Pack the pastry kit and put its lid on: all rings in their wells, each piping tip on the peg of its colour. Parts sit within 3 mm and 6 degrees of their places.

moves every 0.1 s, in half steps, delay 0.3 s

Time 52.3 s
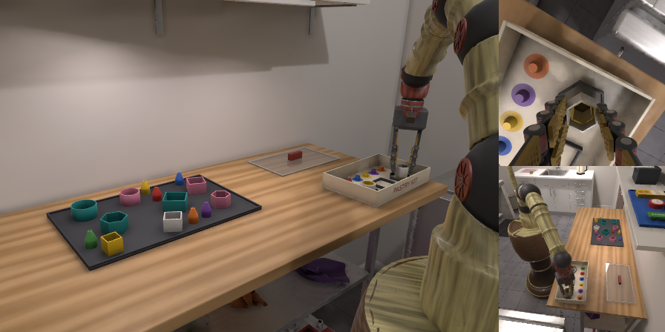C520 R621601539500600500595500469035e600488445

hold
R500498497500498500510
R500498497500498500505
hold
hold
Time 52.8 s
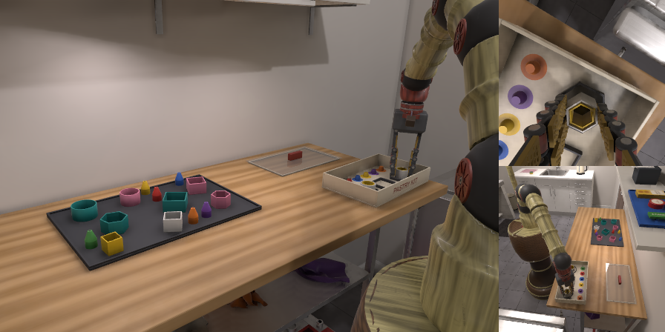C520 R621603539500600500595500469035e600489446

hold
hold
R500484497
R502466496
R492446494
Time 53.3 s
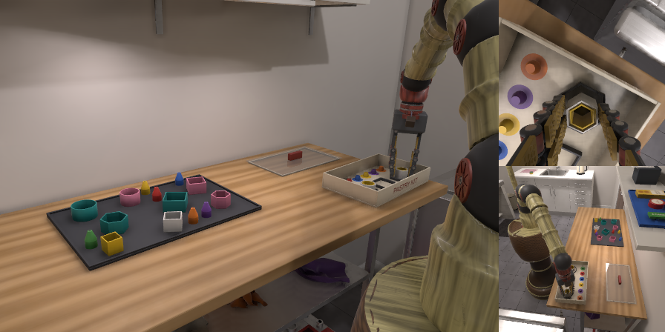C520 R621604539500600500595500470040e600489446

R471432489
R443436483500500500516
R416458475
R401478470
R396488468
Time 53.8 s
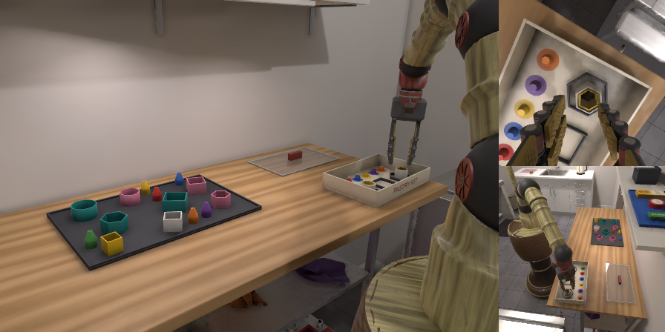C520 R617592538500600500595500470040e598483443

R398492470
R398496470
R396496468
R396496468
R396496468
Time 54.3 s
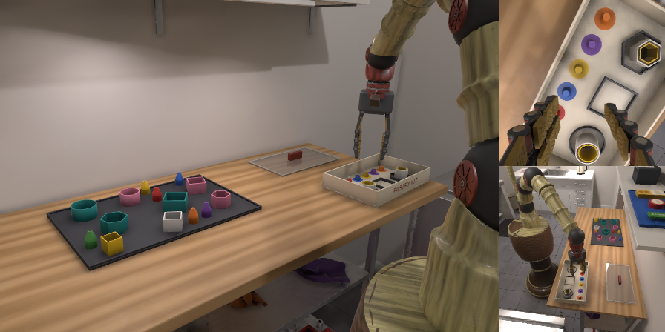C520 R589588530501600500595499470056e585473436

R396496468
R395494470501498501500
R396496468
R396496468
R396496468499500501500
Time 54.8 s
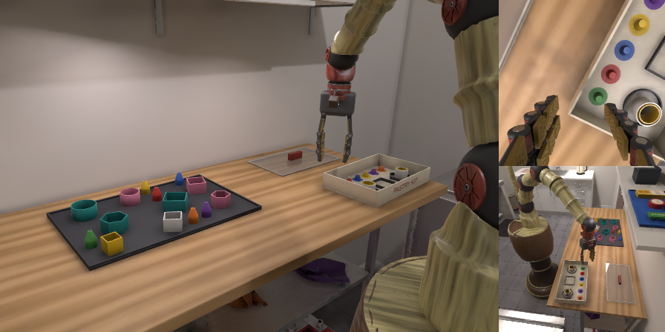C520 R563588523501600500595499470056e572468430

R396496468
R396498468
R395496470
R395496470
R396496468500498503500
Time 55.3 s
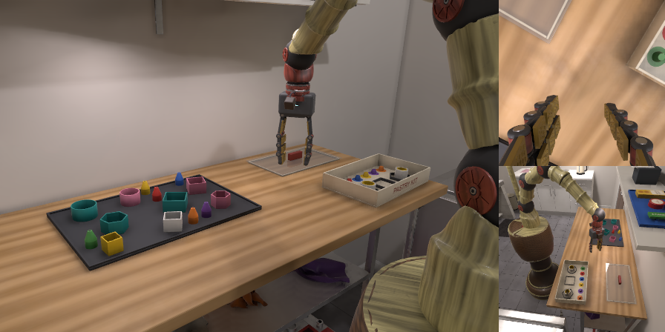C520 R534588515501600500595499470056e559467426

R398496467
R398496470
R396496471
R395496470
R396496468
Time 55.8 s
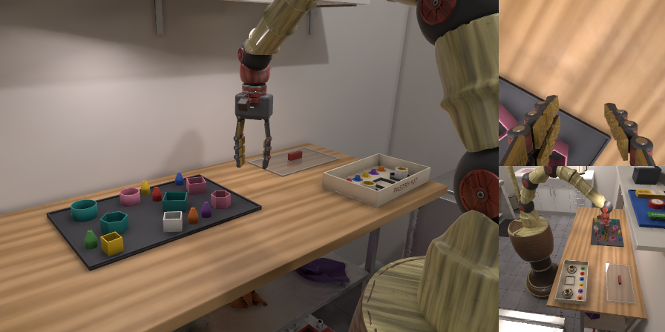C520 R505588507501600500596500471056e546468423

R398496467500498500500
R396496468
R395498470
R395500470
R396502468
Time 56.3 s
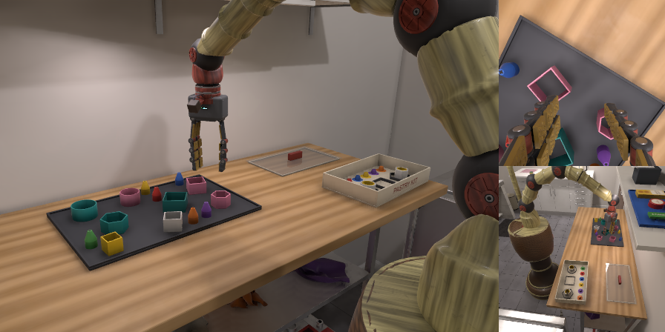C520 R473588498501600500596499472056e531474421

R396504468
R402508471
R412512473
R426514476
R440514480
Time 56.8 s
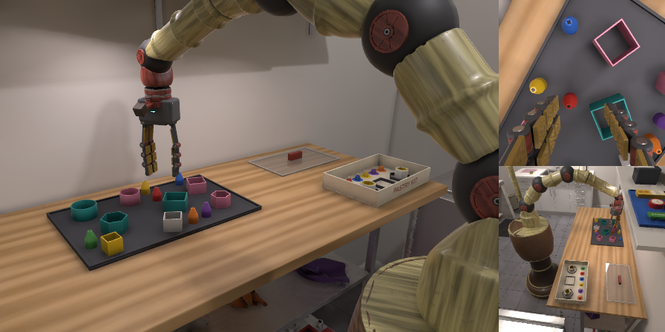C520 R444589490501600500596499472056e516484419

R457516483
R473514489
R486508494
hold
hold
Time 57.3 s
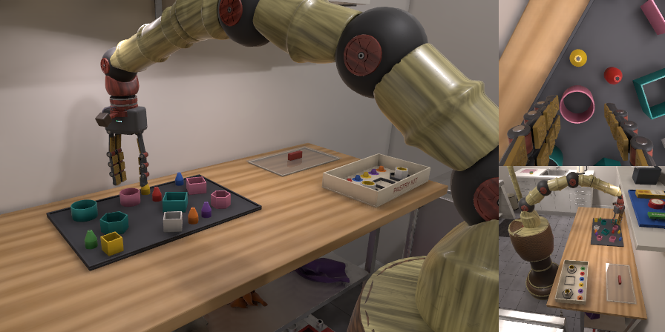C520 R427594485501600500596499472056e504495419

hold
hold
hold
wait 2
R504506499
R504516499
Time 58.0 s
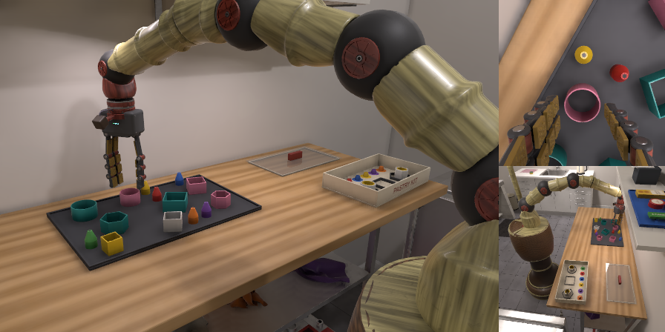C520 R425595485500600500596500472056e503497419

R503526497
R500526497
R502520496
R503512497501500501483
R503506497
R503502497
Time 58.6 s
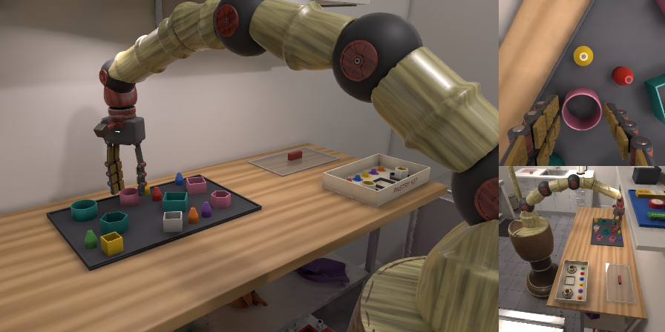C520 R425601485501600500596499472056e502500420

hold
hold
hold
hold
hold
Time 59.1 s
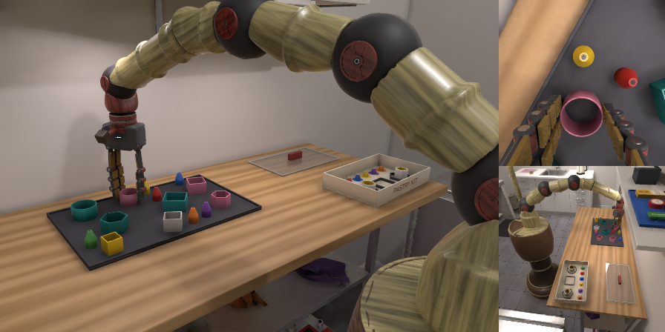C520 R425604485500600500596500472049e502500420

R503476497
R503454497
R510428499
R524418499
R555426506
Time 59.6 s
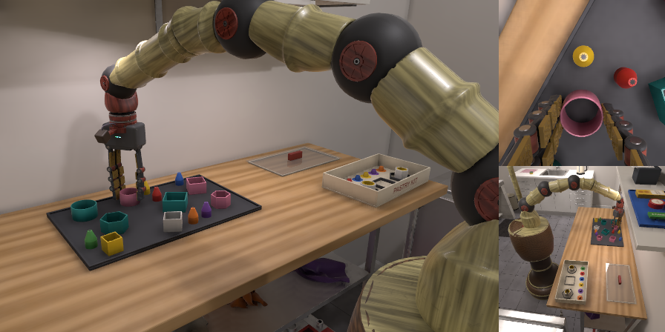C520 R425603485500600500596500472048e502500419

R587448508
R606470510
R609482513
R609492513
R607496512
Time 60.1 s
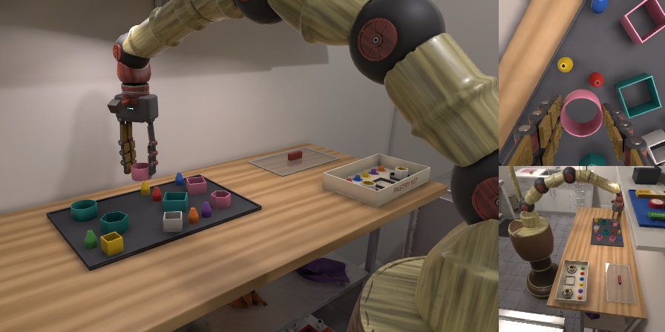C520 R437585487499600501596501472048e512485417

R609496511
R610496512
R610494512
R609496511
R607496512
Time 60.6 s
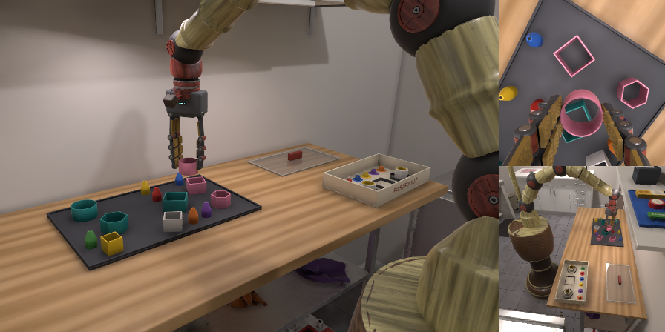C520 R466584491499600500596501472048e528471416

R607496512
R607494512
R609496511
R610496512
R610496512
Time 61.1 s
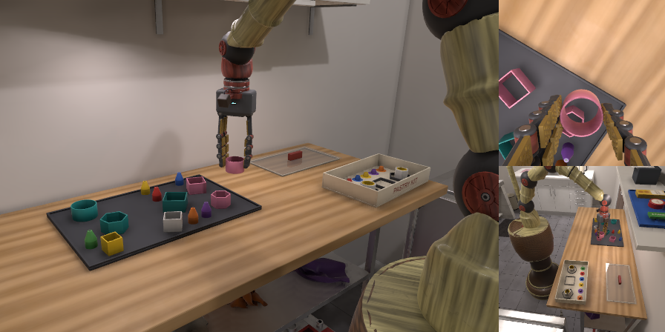C520 R493583495499600500596501472048e544463415

R607496512
R607498512
R609498511
R609496511
R607498512
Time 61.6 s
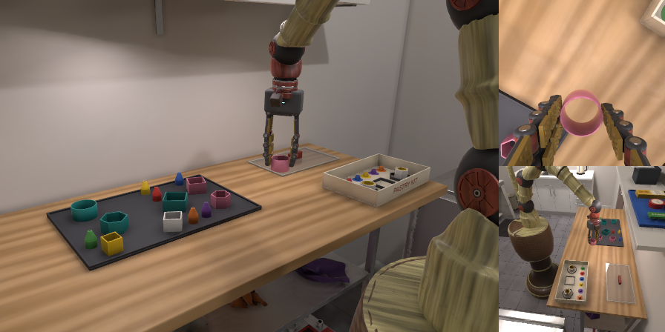C520 R526583500499600500596501472048e557459415

R609500513
R609504513
R606506513
R597510510
R587512508
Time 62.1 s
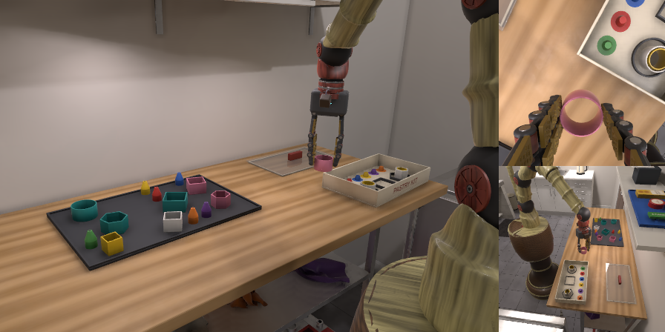C520 R556584504499600500596501472048e570458416

R572516507
R554516505
R535514503
R523510501
R511504498
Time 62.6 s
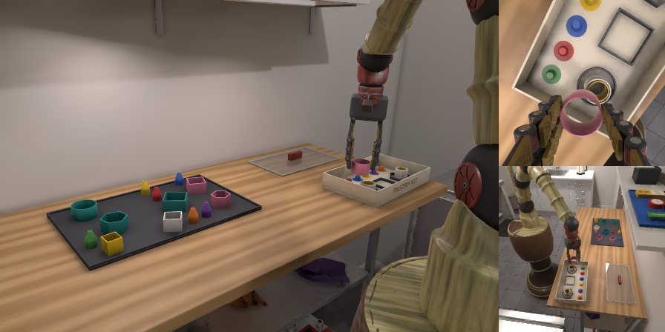C520 R581588507500600500596500472048e580460420

hold
hold
hold
hold
hold
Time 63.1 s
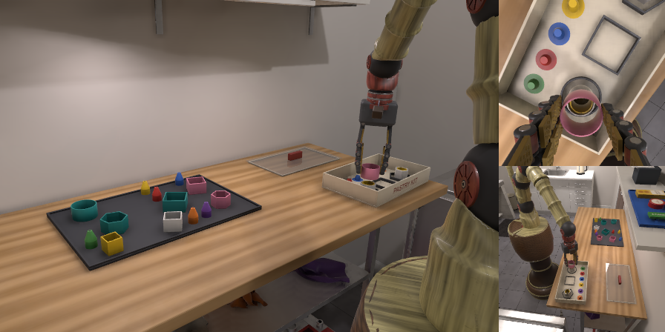C520 R586591508500600500596500472048e582462421

R501510499
R500524497
R500528497
R500522497
R500520497
R500522497
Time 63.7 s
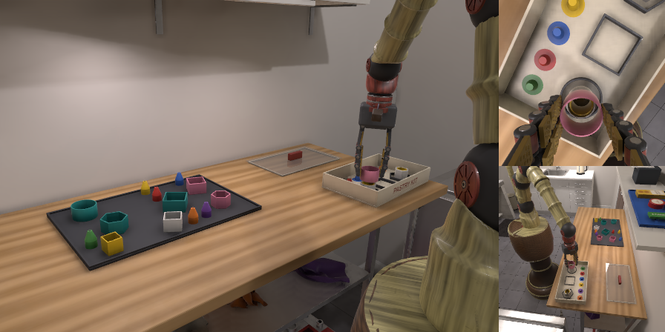C520 R586593508500600500596500472048e582463423

R502522496
R502518496
R501512499
R500506497
R500502497
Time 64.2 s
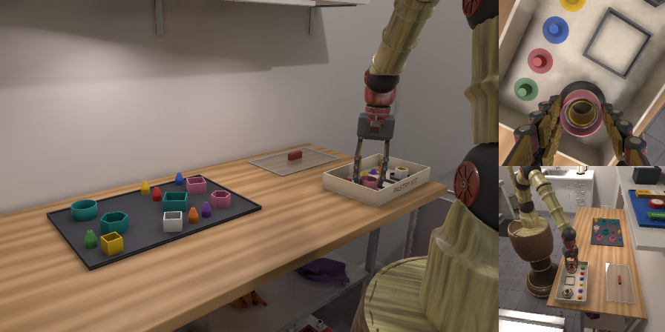C520 R586601508500600500596500472048e583466426

hold
hold
R502498496500500500510
R502498496500500500506
hold
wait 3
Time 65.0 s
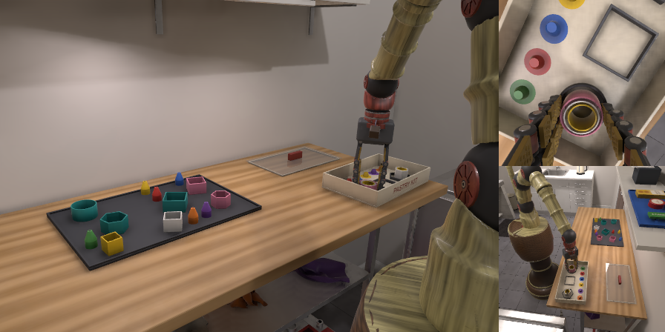C520 R586603508500600500596500472048e583468427

hold
hold
R501484499
R501466499
R492446494
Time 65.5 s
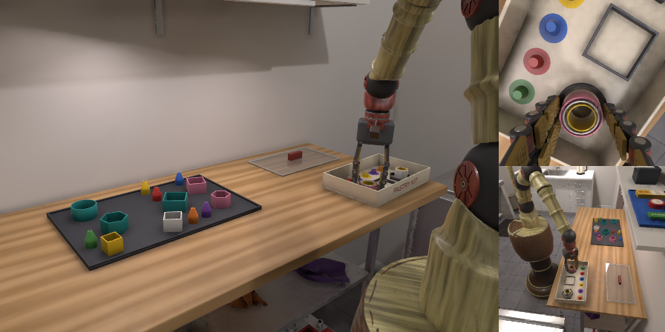C520 R586604508500600500596500472054e583468427

R475432491
R449436487500500500510
R421456480
R402478474
R396488474
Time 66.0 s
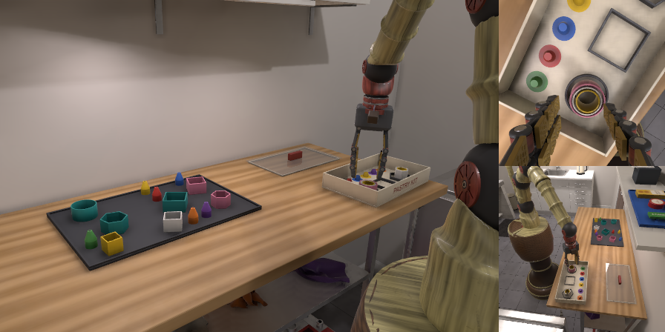C520 R584594507500600500596500472054e581463422

R396492474
R398494473
R398496473
R398498473
R396498474
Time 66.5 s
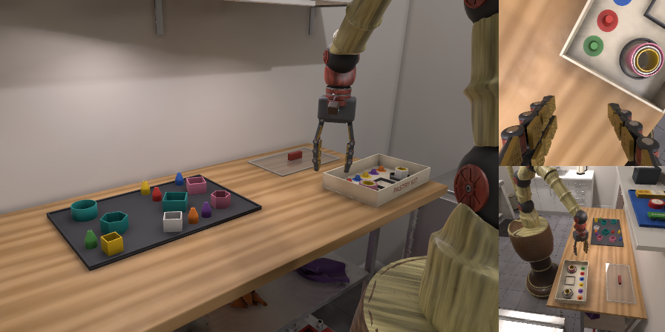C520 R555588501501600500596499472064e570458416

R395496473
R395496473
R398496473
R398496473
R396496474
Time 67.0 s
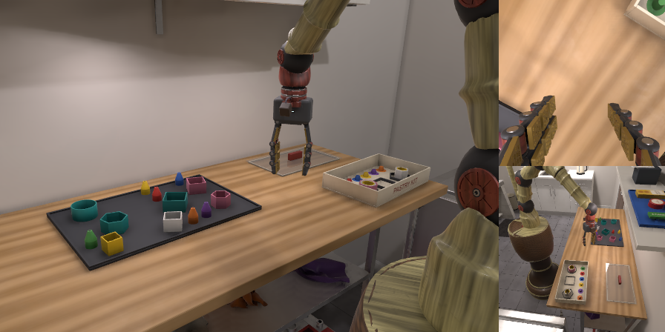C520 R526588494501600500596499472064e558458413

R396498474
R396496474
R398496473
R398496473
R396498471
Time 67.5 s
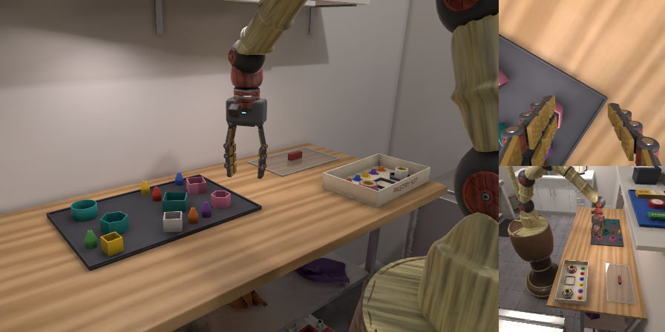C520 R497588487501600500596499472064e545461411

R395496473
R396496474
R396496474
R398496473
R398496473
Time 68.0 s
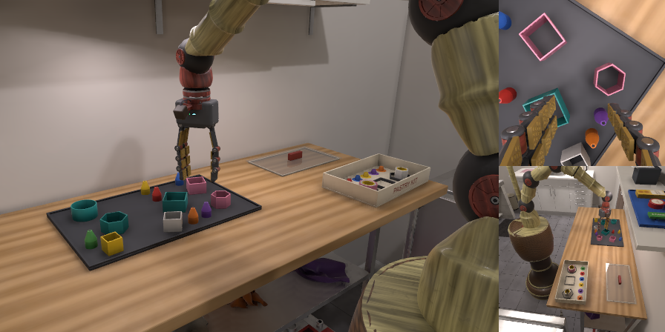C520 R471588480501600500596499472064e531467410

R398498473
R396500474
R396504474
R398506473
R403508473
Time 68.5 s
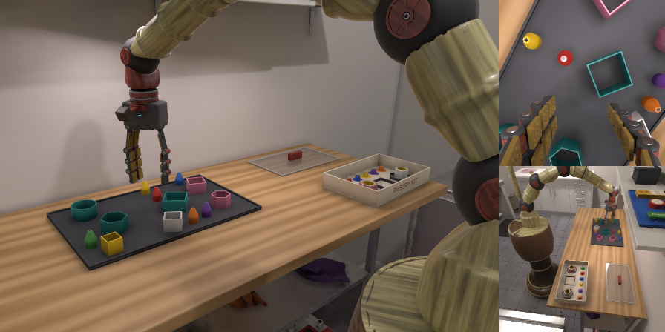C520 R440588473501600500596499472064e515476410

R412512476
R427516481
R442516485
R459514489
R475512494
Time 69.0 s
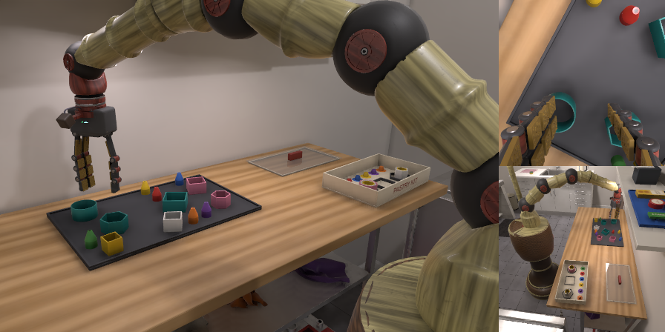C520 R413591466501600500596499472064e499492409

R489508497
hold
hold
hold
hold
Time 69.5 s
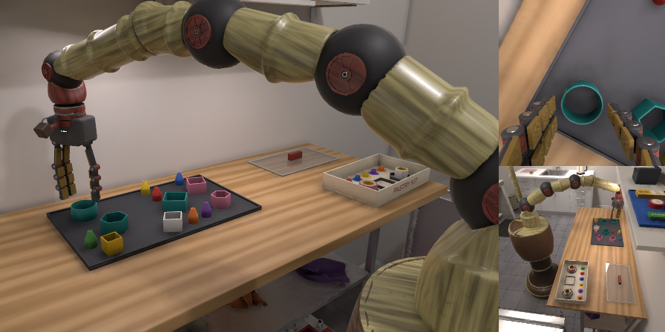C520 R404595464501600500596500472064e492503409

hold
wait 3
R506508500
R506518500
R504526499
R503526500
